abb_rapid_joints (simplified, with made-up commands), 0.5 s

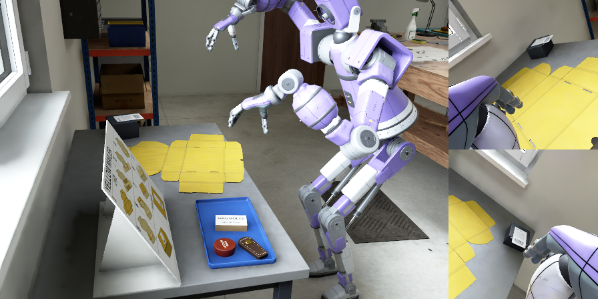R joints 23 121 25 114 102 -59 40, 487 -299 368, 0 0 -100, 100 0 0, 96, tips 15 -12 123, 21 106 124, 4 106 125, -13 107 122. L joints 61 37 -13 120 57 -85 7, 516 158 177, 7 -16 -98, -84 53 -15, 96, tips 15 12 123, 21 -106 124, 4 -106 125, -13 -107 122. Torso joints 360. Base. Camera 975 1438 655, -26 -89 -39, -96 27 2
T_ROB_R: MoveAbsJ [23.2,121.3,24.5,114.4,101.5,-59.3,39.7], v10, fine, tool0;
T_ROB_R: g_MoveTo 96.0;
T_ROB_R: Set_thumb [14.9,-12.0,123.1];
T_ROB_R: Set_index [21.1,105.6,124.2];
T_ROB_R: Set_middle [3.9,106.3,125.3];
T_ROB_R: Set_ring [-12.6,106.7,121.6];
T_ROB_L: MoveAbsJ [60.7,37.2,-13.2,119.8,56.7,-85.2,6.9], v10, fine, tool0;
T_ROB_L: g_MoveTo 96.0;
T_ROB_L: Set_thumb [15.1,12.0,123.1];
T_ROB_L: Set_index [21.1,-105.7,124.2];
T_ROB_L: Set_middle [4.0,-106.2,125.3];
T_ROB_L: Set_ring [-12.5,-106.9,121.6];
Set_torso [360.1];
Set_base [0.0,0.0,0.0];

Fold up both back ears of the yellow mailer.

T_ROB_R: MoveAbsJ [23.2,121.4,24.5,114.4,101.5,-59.3,39.7], v10, fine, tool0;
T_ROB_L: MoveAbsJ [49.7,39.3,-6.1,121.8,55.8,-79.9,-3.8], v150, fine, tool0;
